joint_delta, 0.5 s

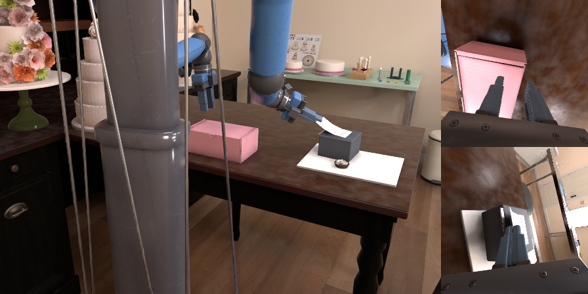R joints -10 18 59 -65 -82 -154, 571 -329 920, 21 -87 -44, -17 -47 86, 0. L joints -14 24 77 8 -101 -89, 556 64 942, -3 -13 -99, 97 -25 0, 36. Torso joints 792. Base. Camera -796 -325 1313, 91 23 -35, 25 -97 1

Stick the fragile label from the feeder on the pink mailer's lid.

R486569522526295505501 L500501497500501499500 B500500500
